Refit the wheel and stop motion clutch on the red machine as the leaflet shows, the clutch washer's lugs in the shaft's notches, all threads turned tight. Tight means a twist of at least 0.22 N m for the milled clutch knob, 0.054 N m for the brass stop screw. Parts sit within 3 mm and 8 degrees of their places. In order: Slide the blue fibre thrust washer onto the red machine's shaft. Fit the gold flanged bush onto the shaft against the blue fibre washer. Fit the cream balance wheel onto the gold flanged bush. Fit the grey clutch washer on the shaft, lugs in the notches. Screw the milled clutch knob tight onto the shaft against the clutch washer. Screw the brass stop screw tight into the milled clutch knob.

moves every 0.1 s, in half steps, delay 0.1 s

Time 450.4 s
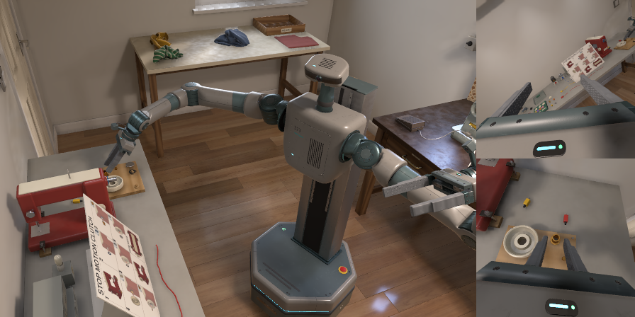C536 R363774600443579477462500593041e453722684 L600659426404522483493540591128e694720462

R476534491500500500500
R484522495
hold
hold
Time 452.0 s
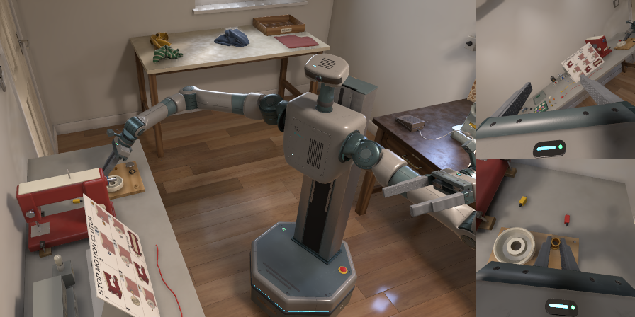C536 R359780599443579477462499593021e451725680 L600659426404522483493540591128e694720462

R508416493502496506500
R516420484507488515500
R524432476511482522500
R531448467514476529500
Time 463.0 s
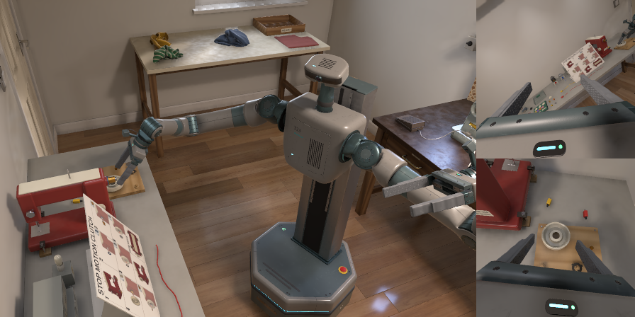C536 R380769582442580482471500596108e452754663 L600659426404522483493540591128e694720462

hold
hold
R489514497
R479528494
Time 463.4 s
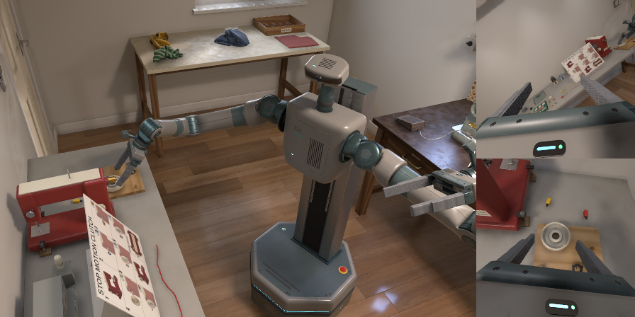C536 R379770582442579482471500596108e452754662 L600659426404522483493540591128e694720462

R472540492
R470542493
R470538493
R475534493
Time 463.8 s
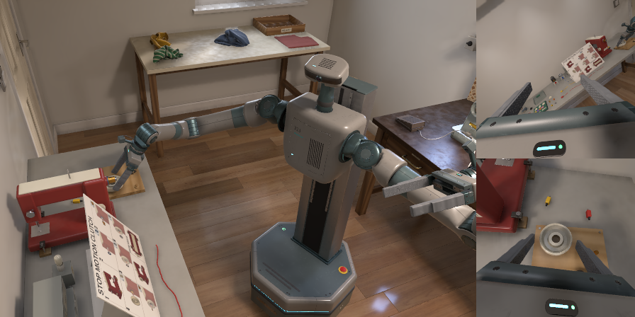C536 R375776581442580482471500596108e453756661 L600659426404522483493540591128e694720462

R482524495
hold
hold
hold
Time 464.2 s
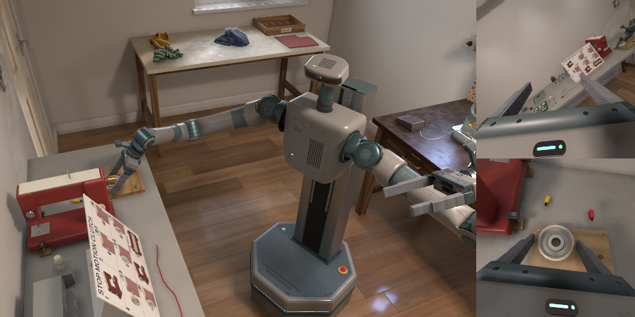C536 R372780580442580482471500596108e453757659 L600659426404522483493540591128e694720462

hold
R501498502500500500460
R501498502500500500460
R501498502500500500460
R501498502500500500490
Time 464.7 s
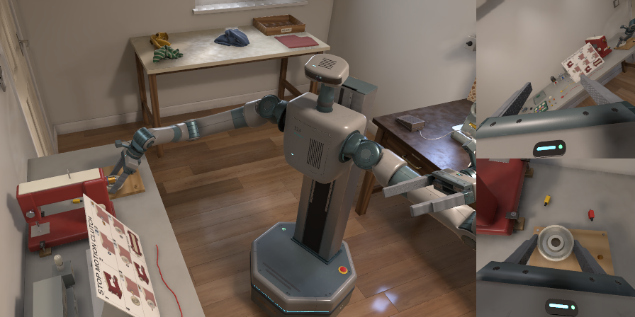C536 R372780580442579483471500596089e453757659 L600659426404522483493540591128e694720462

R501498502500500500490
R501498502500500500490
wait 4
R501476502
R503452501
R504422499501498504500
R507408496502494508500
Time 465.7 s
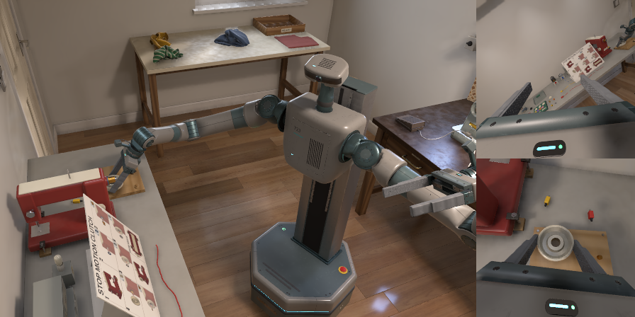C536 R372778580442580483471500596090e452757658 L600659426404522483493540591128e694720462

R515410489505486517500
R521426481510478524500
R528444474512470532500
R531456471513466536500
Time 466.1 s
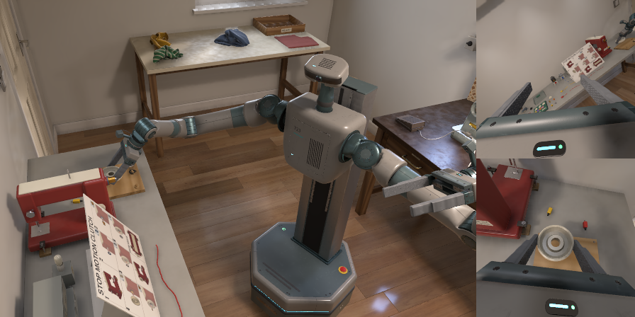C536 R374765578438576481465495594090e450752658 L600659426404522483493540591128e694720462

R533464471513466536500
R534468468514464537500
R534468468514464537500
R536468468514464537500
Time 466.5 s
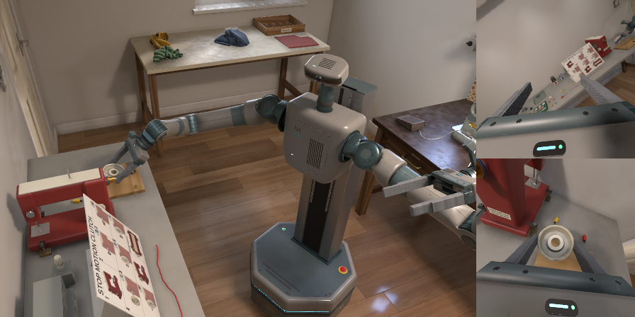C536 R378759573428565475451479585090e451752663 L600659426404522483493540591128e694720462

R536466468514466537500
R536466468514466537500e505488530
R537468465516466537500
R537468465516464537500
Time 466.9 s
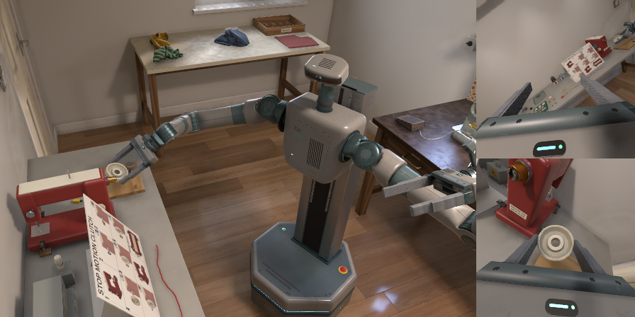C536 R383754567422552465442461572090e453751668 L600659426404522483493540591128e694720462

R538468467516464537500
R540466466514464537500
R540468468514464537500
R540468466514464537500
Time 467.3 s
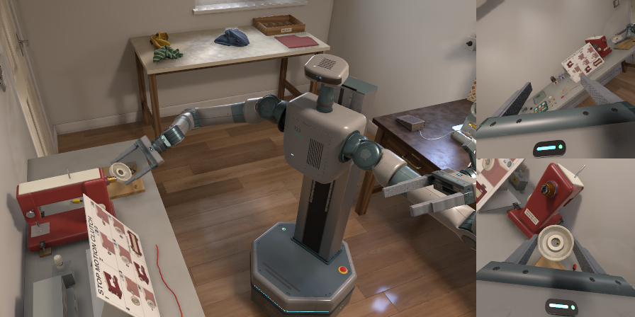C536 R389750562421540454439443556090e454748673 L600659426404522483493540591128e694720462

R540468466514466537500
R542468466514466537500
R542470466514466537500
R542468468514464537500
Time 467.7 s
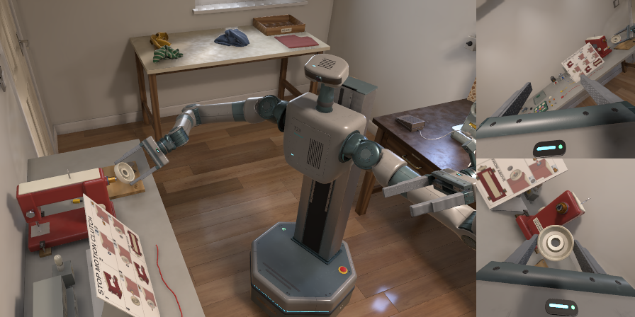C536 R395745556424529442443427539090e455746677 L600659426404522483493540591128e694720462

R542470468514464537500
R544468467514464537500
R544468467514466537500
R544470467514466537500
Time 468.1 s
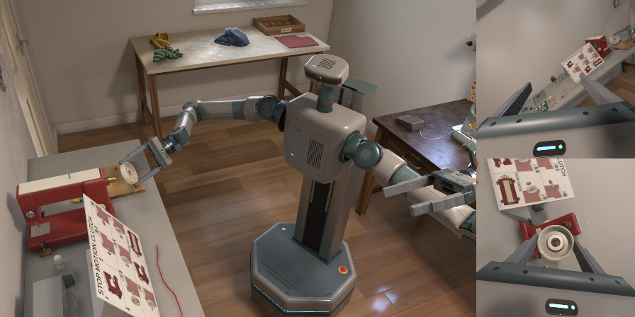C536 R401741550431519430453414522090e456743681 L600659426404522483493540591128e694720462

R540472468513466536500
R534474468513468536500
R508476466508474533500
R482482464505480530500
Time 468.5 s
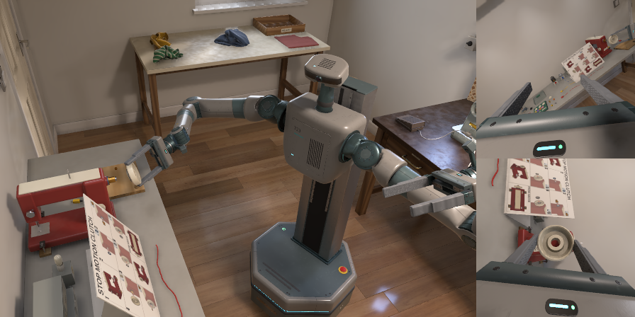C536 R408737544442513419469405507090e455739683 L600659426404522483493540591128e694720462

R460488467502488525500
R456494474499494517500
R468494485
R484496495497500505500
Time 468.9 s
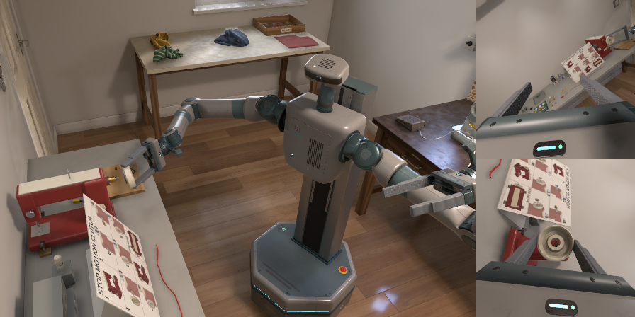C536 R403735539448508415482402502090e454740679 L600659426404522483493540591128e694720462

R494496500
hold
hold
hold
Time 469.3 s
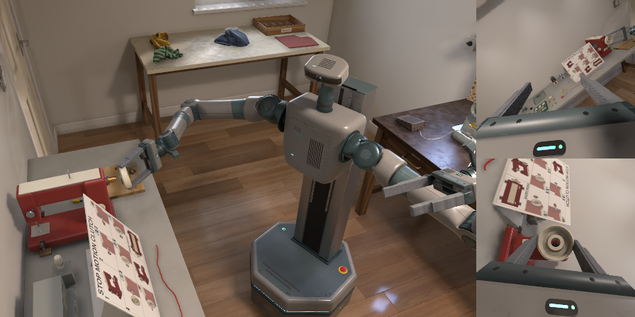C536 R401735538448506415484401502090e454741678 L600659426404522483493540591128e694720462

R491492497
R481490493
R474490490
R474492491
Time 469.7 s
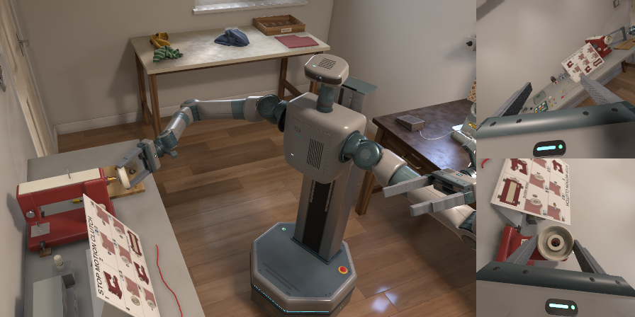C536 R399735537448506415484401502090e453741677 L600659426404522483493540591128e694720462

R482496495498500501500
R489500497
R496502499
R496502499497500505500
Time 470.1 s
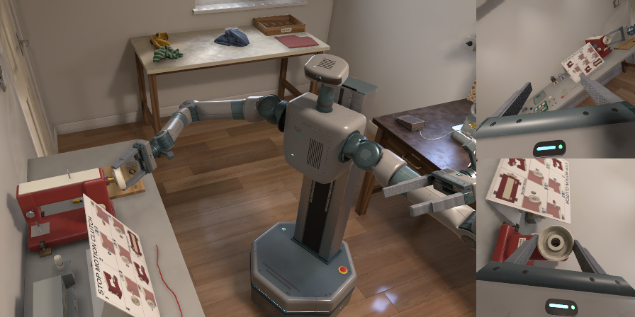C536 R396735536448506415484401503090e452741675 L600659426404522483493540591128e694720462

R496498499492500515500
R496498499488500527500
R498498501489500525500
hold
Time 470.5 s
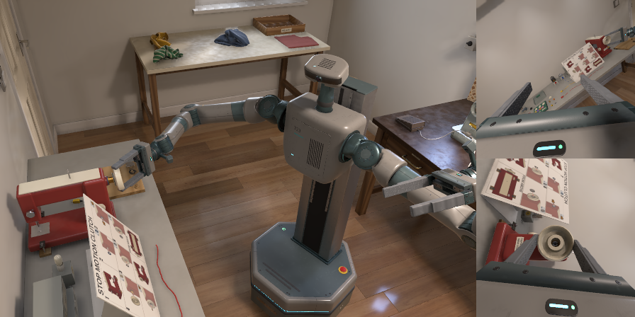C536 R395735535448498414493400506090e453746674 L600659426404522483493540591128e694720462

hold
hold
hold
hold
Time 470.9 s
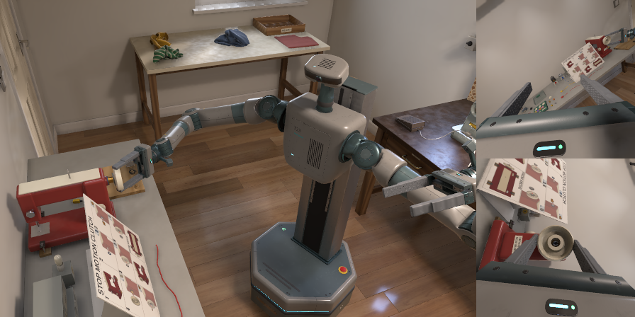C536 R395736535448495415497400508090e455751673 L600659426404522483493540591128e694720462

hold
R491496499
R481496493
R479496492
R483496493
R489496497
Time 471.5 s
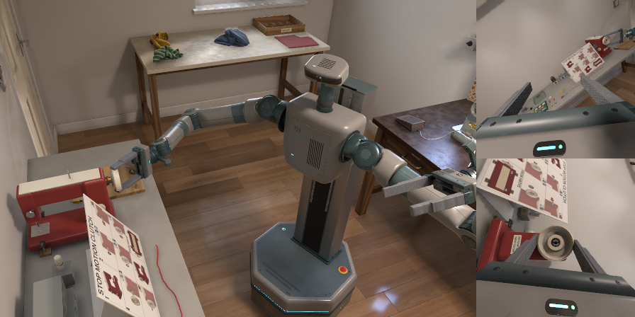C536 R393736534449495414497400508090e454751672 L600659426404522483493540591128e694720462

hold
hold
R498496501
hold
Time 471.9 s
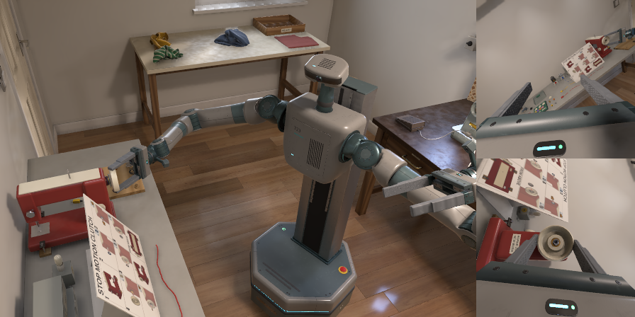C536 R391736534449495414497400508090e454750671 L600659426404522483493540591128e694720462

hold
R498498501500500500518
hold
hold
hold
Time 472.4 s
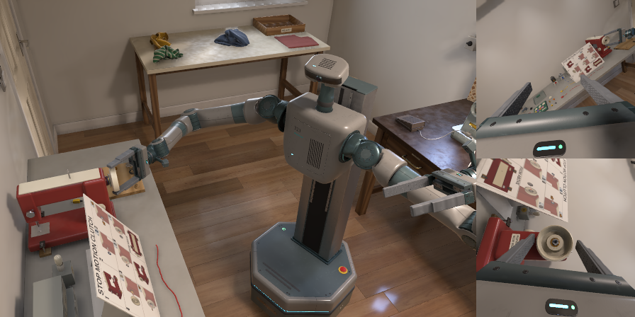C536 R391735534449495414497400508108e454750671 L600659426404522483493540591128e694720462

hold
R501498504
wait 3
R513500521
R524502541
R535504569502502499500
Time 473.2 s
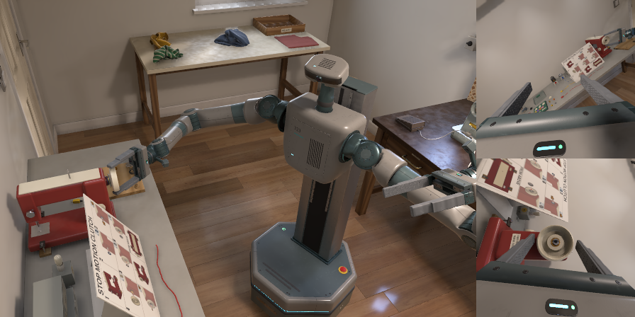C536 R391736534449495414497400508108e454750672 L600659426404522483493540591128e694720462

R539506584504502494500
R531512589512506486500
R518518582522510476500
R502524573528512468500
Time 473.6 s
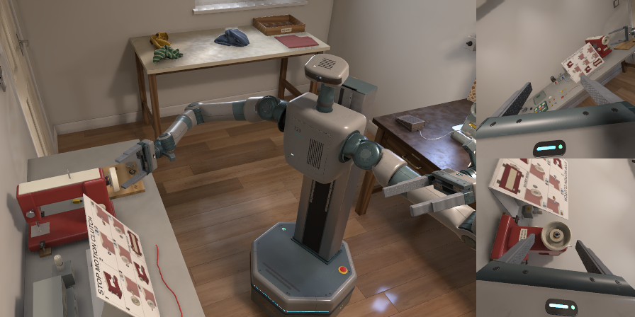C536 R397737546447498415494400506108e458746684 L600659426404522483493540591128e694720462

R490528568531514465500
R485530566532516462500
R485530566534516462460
R487530563533516460460
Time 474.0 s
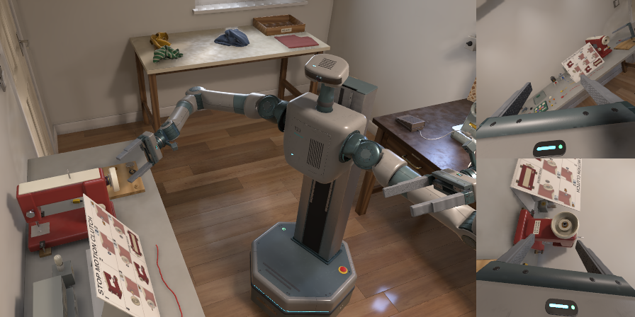C536 R396741556443520421476403492108e458729692 L600659426404522483493540591128e694720462

R488528562533516460460
R490528562533514460477
R492528561533514460500
R492528561533514460500
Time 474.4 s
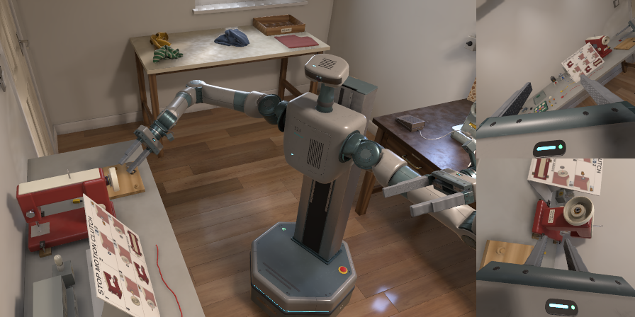C536 R394746566443546432455413479044e458722693 L600659426404522483493540591128e694720462

R492526561534514462500
R492524561534516462500
R493524563534516462500
R495522563533516460500
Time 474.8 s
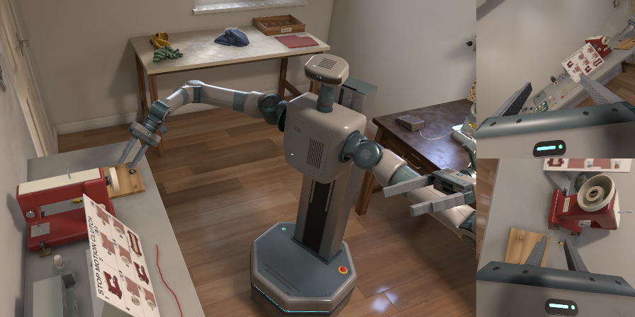C536 R392750576451569447436430469044e456721690 L600659426404522483493540591128e694720462

R495522564533516460500
R495520564534516462500
R495520564534516462500
R495520564534516462500
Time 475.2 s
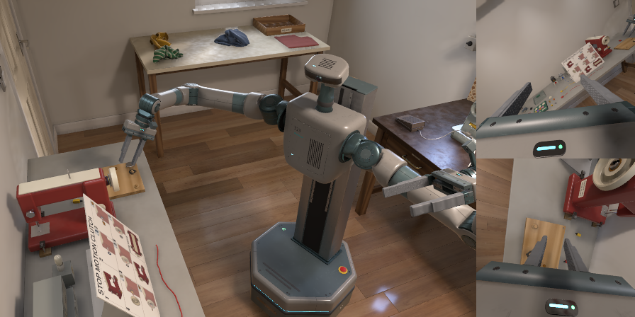C536 R391754586464586464420452465044e452722682 L600659426404522483493540591128e694720462

R495518564534516462500
R495518564534516462500
R497520564535516464500
R497532558531514467500e480492443
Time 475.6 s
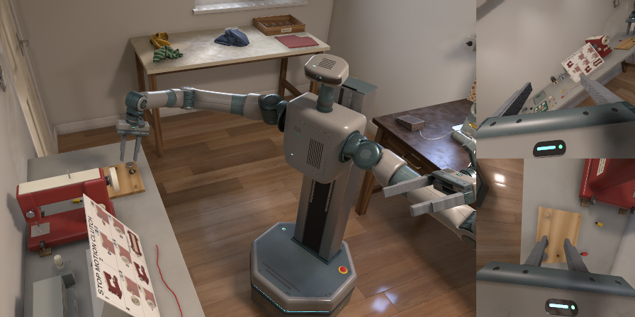C536 R390757596481597483409476466044e448722673 L600659426404522483493540591128e694720462

R499544549527512473500e485500454
R498552534517508482500
R500552521
R499538511505502496500
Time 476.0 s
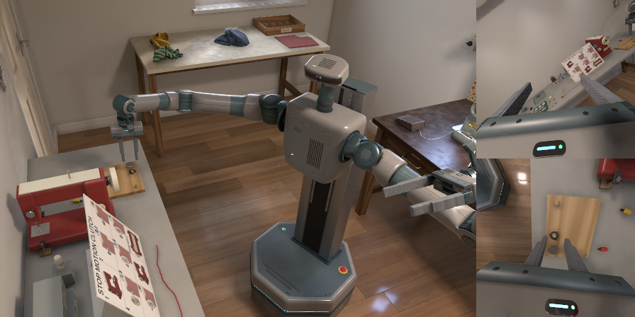C536 R390763604497600498405497470044e445722666 L600659426404522483493540591128e694720462

hold
R501506502
hold
hold
